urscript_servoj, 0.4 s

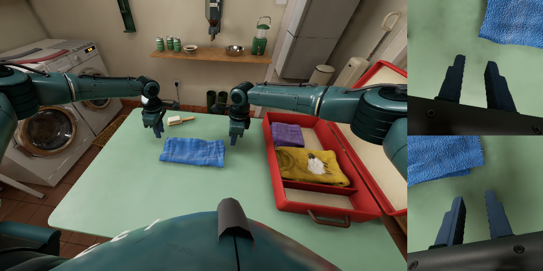R joints 90 11 -108 67 97 -72 -35, 541 -42 52, 1 1 -100, 100 -1 1, 25. L joints 94 40 -114 78 97 -70 -54, 538 265 50, 0 1 -100, -100 1 0, 25. Torso joints 378. Base. Head 9 46. Camera 109 12 507, 69 10 -72, 15 -99 0
servoj([1.5681, 0.1892, -1.8932, 1.1680, 1.6971, -1.2602, -0.6032]) # right
rq_move(197) # right
servoj([1.6350, 0.6935, -1.9912, 1.3603, 1.6988, -1.2221, -0.9465]) # left
rq_move(197) # left
set_torso([0.378])
set_base([0.000, 0.000, 0.0000])
set_head([0.1493, 0.8000])

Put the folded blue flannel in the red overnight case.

servoj([1.6438, 0.1845, -1.9018, 1.2075, 1.7572, -1.2909, -0.3848]) # right
rq_move(183) # right
servoj([1.7093, 0.7138, -2.0106, 1.3534, 1.7501, -1.2644, -0.9234]) # left
rq_move(183) # left
set_base([0.000, 0.000, 0.0001])
